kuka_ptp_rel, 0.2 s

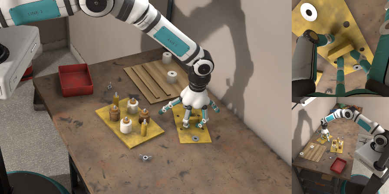R joints -9 67 62 0 51 88, 733 111 19, 0 0 -100, 20 -98 0, 49, tips 0 -33 146, 108 -35 133, 19 26 146, -19 26 146, -108 -35 133. Torso joints 749. Base. Camera 583 -946 948, -2 78 -62, 100 7 7

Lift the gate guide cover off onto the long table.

GRIP(52.1)
SET_index({index_x 0.3, index_y -0.1, index_z -1.5})
